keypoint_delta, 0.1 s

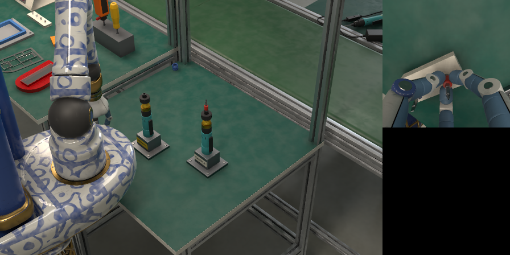R -342 1308 1492, 0 100 1, 91 1 -41, 9, tips 0 -10 148, 11 7 148, -12 7 147. Base. Camera 2097, -2 66 75, 100 3 0

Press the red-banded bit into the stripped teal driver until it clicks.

R500499500508500496492500504t500508495i490494493m510494493 B500500500
